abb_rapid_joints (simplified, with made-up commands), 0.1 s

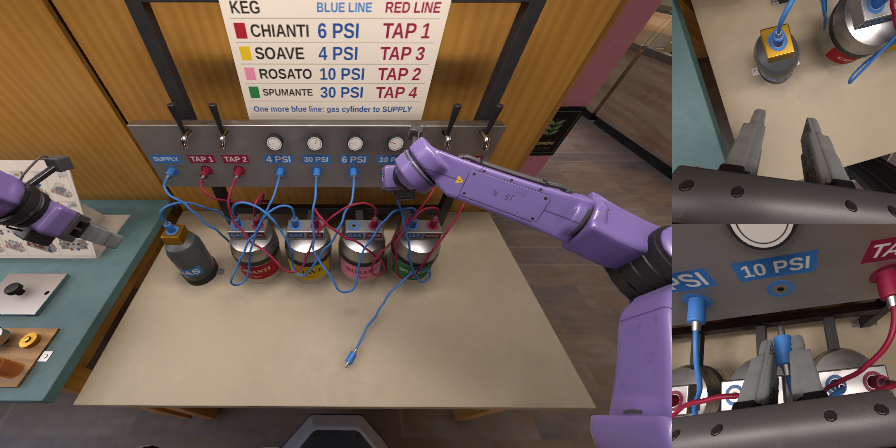R joints 95 42 90 102 34 85 37, 634 -139 323, 66 2 -75, 5 -100 1, 17. L joints 75 97 118 106 70 99 -44, 457 478 329, 31 -15 -94, -42 -91 1, 38. Torso joints 764. Base. Head 1 48. Camera 130 1 738, 67 1 -74, 1 -100 0
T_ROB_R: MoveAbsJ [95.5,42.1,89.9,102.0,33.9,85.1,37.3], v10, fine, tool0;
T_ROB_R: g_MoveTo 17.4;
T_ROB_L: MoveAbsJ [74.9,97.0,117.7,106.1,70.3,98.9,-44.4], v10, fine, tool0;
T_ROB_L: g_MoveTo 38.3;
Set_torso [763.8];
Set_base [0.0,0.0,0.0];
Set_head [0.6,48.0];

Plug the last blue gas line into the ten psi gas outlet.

T_ROB_R: MoveAbsJ [94.1,40.1,89.6,98.2,30.1,82.0,41.0], v200, fine, tool0;
T_ROB_R: g_MoveTo 0.0;
T_ROB_L: MoveAbsJ [74.9,97.0,117.7,106.1,70.4,98.9,-44.5], v10, fine, tool0;
